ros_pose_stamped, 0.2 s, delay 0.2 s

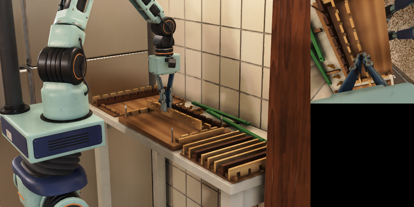R 445 112 70, 0 -3 -100, -100 0 0, 7. Base. Camera -465 -1295 590, 50 81 -29, 85 -53 -3
pose: {position: {x: 0.4451, y: 0.1116, z: 0.0705}, orientation: {x: 0.709, y: -0.705, z: 0.010, w: 0.010}}
gripper: {position: 0.0068}
base: {forward: 0.0000, left: 0.0000, turn_left: 0.000}

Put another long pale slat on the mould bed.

pose: {position: {x: 0.4450, y: 0.1138, z: 0.0615}, orientation: {x: 0.709, y: -0.705, z: 0.011, w: 0.010}}
gripper: {position: 0.0000}
